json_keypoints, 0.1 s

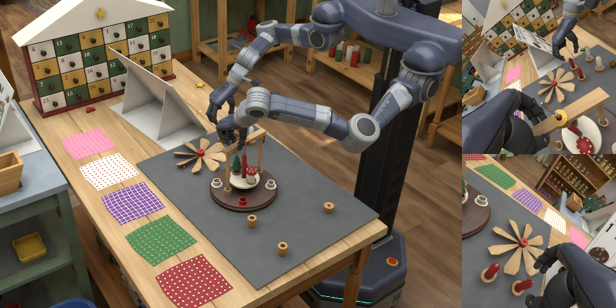R 469 -302 112, 0 1 -100, 100 -7 0, 44, tips 14 17 125, 24 76 126, 6 76 125, -10 40 66, -22 39 59. L 602 -22 218, -5 0 -100, -19 98 1, 16, tips 14 -29 124, 24 -60 125, 6 -60 125, -10 -43 56, -22 -42 51. Base. Camera 1349 1079 1166, -44 -67 -60, -83 55 0
{"right": {"points": [469.5, -302.8, 232.1, 437.7, -299.7, 112.2, 501.2, -304.3, 112.1], "thumb": [14.4, 17.4, 124.5], "index": [23.7, 75.8, 125.6], "middle": [6.0, 76.3, 125.4], "ring": [-9.8, 40.3, 65.8], "little": [-21.7, 38.8, 59.0]}, "left": {"points": [608.7, -21.4, 337.6, 598.7, -3.7, 217.9, 605.5, -39.4, 217.6], "thumb": [14.3, -28.7, 124.5], "index": [24.1, -59.7, 125.1], "middle": [5.6, -60.3, 125.0], "ring": [-10.3, -43.3, 55.9], "little": [-22.0, -41.8, 50.6]}, "base": [0.0, 0.0, 0.000]}

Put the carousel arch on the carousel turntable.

{"right": {"points": [469.3, -302.5, 232.1, 437.7, -299.5, 112.1, 501.0, -304.1, 112.1], "thumb": [14.5, 17.5, 124.5], "index": [23.7, 76.0, 125.6], "ring": [-9.9, 40.2, 65.8], "little": [-21.2, 38.8, 58.3]}, "left": {"points": [609.0, -21.9, 330.2, 600.5, -11.5, 210.5, 604.5, -32.8, 210.3], "thumb": [18.4, -54.8, 115.4], "index": [21.9, -48.2, 121.2], "middle": [5.0, -46.8, 118.4], "ring": [-10.7, -42.8, 55.7], "little": [-21.4, -41.0, 51.3]}}
